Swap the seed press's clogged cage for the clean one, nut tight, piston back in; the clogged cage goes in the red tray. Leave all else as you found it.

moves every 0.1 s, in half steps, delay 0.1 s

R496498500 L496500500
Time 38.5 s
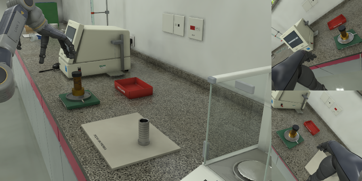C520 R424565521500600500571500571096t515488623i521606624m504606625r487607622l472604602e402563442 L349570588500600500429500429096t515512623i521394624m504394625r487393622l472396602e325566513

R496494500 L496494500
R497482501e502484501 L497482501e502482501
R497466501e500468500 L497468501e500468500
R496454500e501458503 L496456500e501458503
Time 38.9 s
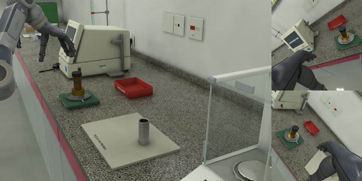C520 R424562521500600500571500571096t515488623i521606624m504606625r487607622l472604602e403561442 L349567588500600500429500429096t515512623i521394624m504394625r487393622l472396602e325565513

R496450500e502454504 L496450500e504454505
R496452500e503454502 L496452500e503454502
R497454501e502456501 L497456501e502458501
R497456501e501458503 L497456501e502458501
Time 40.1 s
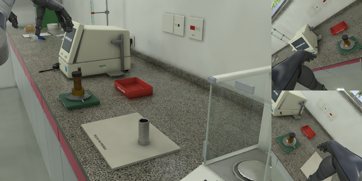C520 R424539521500600500571500571096t515488623i521606624m504606625r487607622l472604602e402537442 L349544588500600500429500429096t515512623i521394624m504394625r487393622l472396602e325540513

hold
hold
B502499502
B509498506
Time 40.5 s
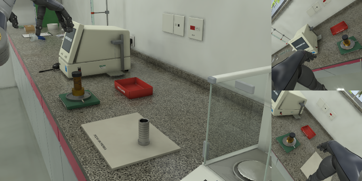C520 R424539521500600500571500571096t515488623i521606624m504606625r487607622l472604602e402537442 L349544588500600500429500429096t515512623i521394624m504394625r487393622l472396602e325541513

B518496512
L502502504 B527493519
R506504509 B535491525
B541491529
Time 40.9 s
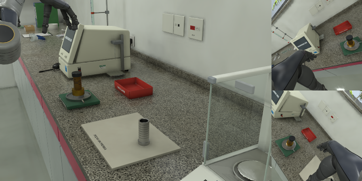C520 R429538531500600500567499574096t515488623i521606624m504606625r487607622l472604602e410537450 L351543595500600500433500426096t515512623i521394624m504394625r487393622l472396602e330541518

B546490532
B549489534
B549489535
B548489535
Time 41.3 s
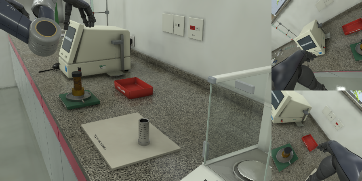C520 R442539558500600500560500580096t515488623i521606624m504606625r487607622l472604602e429537473 L357544614500600500440500420096t515512623i521394624m504394625r487393622l472396602e343541533

B546490533
B542491530
B536492526
B528493520
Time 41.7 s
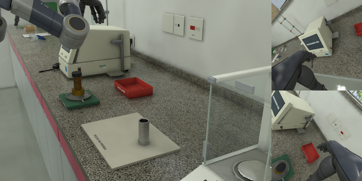C520 R450539584500600500551500586096t515488623i521606624m504606625r487607622l472604602e446537499 L360544631500600500449500414096t515512623i521394624m504394625r487393622l472396602e354541550

B520495514
B511497508
hold
hold
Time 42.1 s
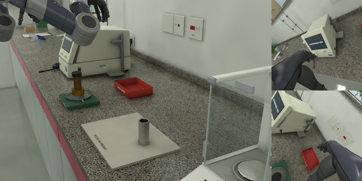C520 R452539595500600500548500588096t515488623i521606624m504606625r487607622l472604602e453537512 L361544638500600500452500412096t515512623i521394624m504394625r487393622l472396602e359541558

hold
hold
hold
hold
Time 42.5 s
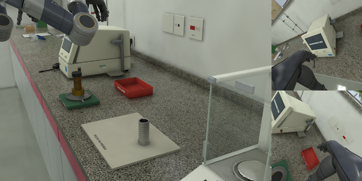C520 R451538593500600500548500588096t515488623i521606624m504606625r487607622l472604602e453537512 L360544637500600500452500412096t515512623i521394624m504394625r487393622l472396602e359541558

R496498502
R487496506504500500500e493510512
R478494517511500502500e482526522
R470496529515502502500e470536533
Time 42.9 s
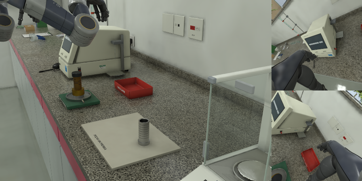C520 R451539596499600502548498588096t515488623i521606624m504606625r487607622l472604602e452538513 L361544637500600500452500412096t515512623i521394624m504394625r487393622l472396602e359541558

R467498538517504503500e460544541
R462504542517504506500e448552545
R458512540516506508500e434558546
R455520534515510510500e421562540
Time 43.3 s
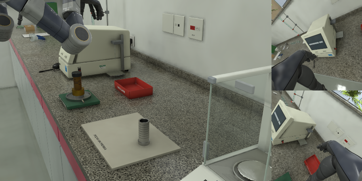C520 R443539605495599515551489585096t515488623i521606624m504606625r487607622l472604602e444547521 L361544637500600500452500412096t515512623i521394624m504394625r487393622l472396602e359541558

R456532525514514511500e410564531
R457546513508518510500e403562520
R461560499502520508500e400556506
R465572485496522507500e399550489 L497498498
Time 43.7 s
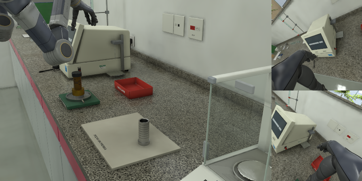C520 R434548610490597524561487578096t515488623i521606624m504606625r487607622l472604602e424561528 L361544637500600500452500412096t515512623i521394624m504394625r487393622l472396602e359541558

R470580472490522505500e404542476
R476582459485520502500e416532464
R483582447480520497500e429526456
R489574441481518493500e440520453
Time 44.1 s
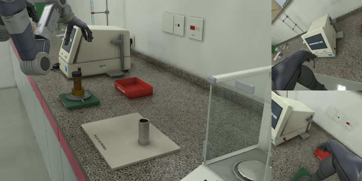C520 R428566602490598517574496567096t515488623i521606624m504606625r487607622l472604602e403571523 L361544637500600500452500412096t515512623i521394624m504394625r487393622l472396602e359541558

R494562442482514491500e453514454
R499550445482510491500e466508460
R503536454484508492500e478504467
R501524468490506494500e488502478
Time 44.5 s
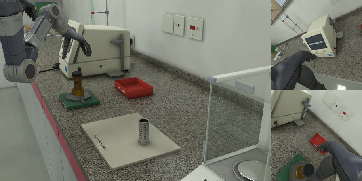C520 R428579590497600504580500560096t515488623i521606624m504606625r487607622l472604602e392574512 L361544637500600500452500412096t515512623i521394624m504394625r487393622l472396602e359541558

R499512483493504496500e493500489
Re498500499
R497500498
hold
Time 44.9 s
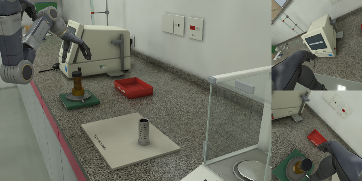C520 R429582586500600500582500558096t515488623i521606624m504606625r487607622l472604602e390574508 L361544637500600500452500412096t515512623i521394624m504394625r487393622l472396602e359540558

R498498499
hold
hold
R497498498
R495498497
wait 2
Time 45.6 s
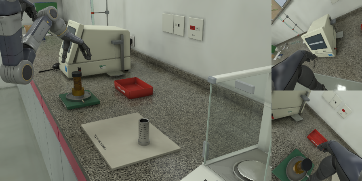C520 R429582586500600500582500558096t515488623i521606624m504606625r487607622l472604602e390574508 L361544637500600500452500412096t515512623i521394624m504394625r487393622l472396602e359541558

Rt500501500i500499500m500499500r500499500
R498506499t500509501i500491501m500491500r500491500l500493504
R498516499t500512501i500487501m500488500r500488500l500491505
R498520499t500515501i500486501m500488500r500488500l501491504
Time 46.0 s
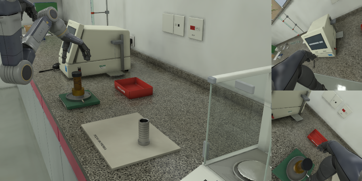C520 R428583586500600500581500558091t515494624i521599625m504601625r488601622l472601604e390574508 L361544637500600500452500412096t515512623i521394624m504394625r487393622l472396602e359541558

R498520499t500512500i500489500m500488500r500488500l501490504
R497520498t500505500i500498500m500499500r500494500l500495502
R497520498t501518500i500491500m500495500r500495500l500495501
R498520499t500503500i500499500m500499500
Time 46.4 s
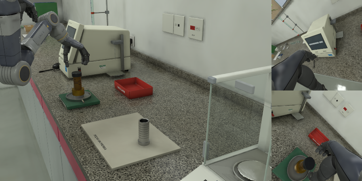C520 R428588586500600500582500558067t515507624i521588626m504591625r488588622l472590609e389574505 L361544637500600500452500412096t515512623i521394624m504394625r487393622l472396602e359541558

R498520499t500514499i500493500m500494500l500499500
R498520499t499493500i500502500m500497500l500500499
R498520499503500499500l500500499
R498520499l500500499
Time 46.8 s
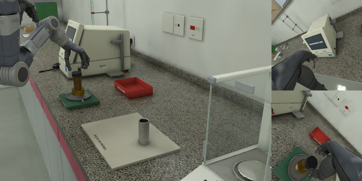C520 R428592586500600500582500558056t515514625i521583626m504585625r488586622l474583611e388574503 L361544637500600500452500412096t515512623i521394624m504394625r487393622l472396602e359541558

R497520498t500505500i500496500m500496500r500496500l499504498
R498518499500500500500t500511500i500490500m500488500r500488500l498497498
R498518499i500489500m500488500r500488500
R498520499t501503499i500498499m500498499r500493500l499495498
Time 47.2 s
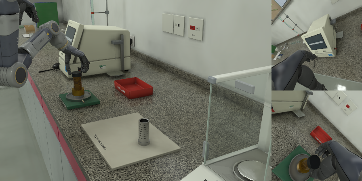C520 R428597586500600500581500558046t515517625i521578626m504578626r488578622l473580611e387574500 L361544637500600500452500412096t515512623i521394624m504394625r487393622l472396602e359541558

R497520498t502516497i500493499m500498499r500496500l500496499
R497512498t503530492i499486497m500494498r500498500
Rt503537487i499480495m500489497
Rt503535488
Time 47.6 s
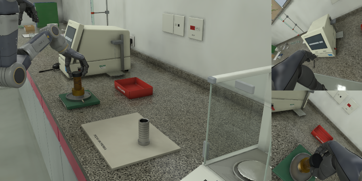C520 R428600586500600500581500558040t515521624i521576625m504577625r488573622l473575609e386574499 L360544637500600500452500412096t515512623i521394624m504394625r487393622l472396602e359540558

Rt503535488i499478495m501486497r500497500l500497500
Rt503534488
Rt503535488i499477495r500498500
R501500498t503535488i499478495
R501488498500506500500t503533489i499479495m501487497
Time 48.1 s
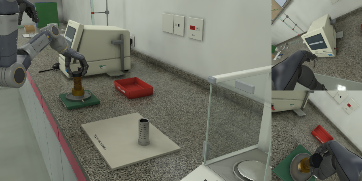C520 R428600586500600500581500558040t515521624i521576625m504576625r488570622l473572609e386574499 L360544637500600500452500412096t515512623i521394624m504394625r487393622l472396602e359541558

R501470498500512500500t503532489i499480495m501488497
R499438502501516498500t503531490i499481496
R497416501500518500500t502529491
R498414499500518500500i499482496
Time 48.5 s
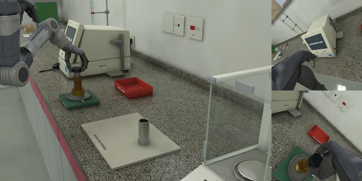C520 R429592586500600500587500550040t515521624i521576625m504576625r488570622l473572609e388574502 L361544637500600500452500412096t515512623i521394624m504394625r487393622l472396602e359541558

R498424496501518498500t502528492m501489497
R505452484501516498500
R513480468500516500500t502527492
R524498442500518500500
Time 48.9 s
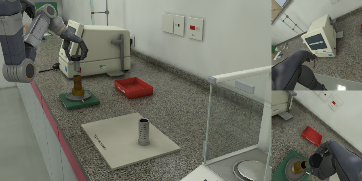C520 R430579584500600501592500538040t515521624i521576625m504577625r488570622l473572609e391574512 L361544637500600500452500412096t515512623i521394624m504394625r487393622l472396602e359540558

R534508422500518500500
R538522413500516500500
R538534413500516500500
R538538413500516500500
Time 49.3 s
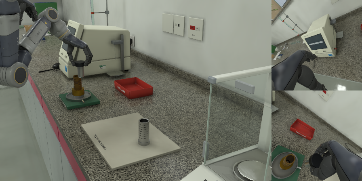C520 R438584567500600501597500525040t515521624i521576625m504576625r488570622l473572609e387574501 L361544637500600500452500412096t515512623i521394624m504394625r487393622l472396602e359541558

R537538415500516500500
R537540415498516499500
R537540415498516499500
R537538415501516498500
